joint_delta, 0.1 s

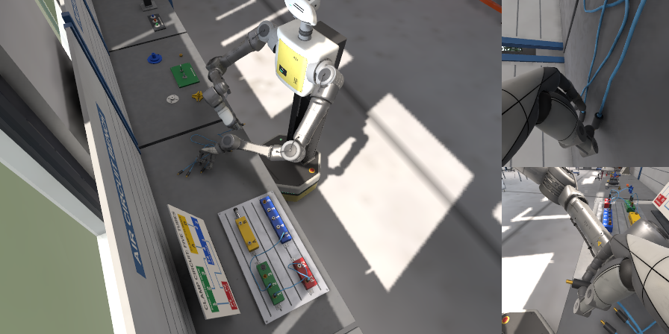R joints 40 36 -42 119 87 -73 10, 455 -2 158, -51 18 -84, 32 95 1, 2, tips 18 37 122, 19 62 123, 7 49 68, -11 47 60. L joints 47 27 -73 83 0 -42 13, 738 28 29, 65 27 -71, -39 92 0, 14, tips 16 -29 122, 18 -73 124, 6 -47 80, -11 -43 71. Torso joints 793. Base. Camera 1053 905 1406, -32 -44 -84, -81 59 0

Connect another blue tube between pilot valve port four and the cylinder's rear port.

R500500500500500500500498t496512495i502489495m500500500r500500500 L490487504461485531501499t500500499i500500500m500500500r500500500 B500500500
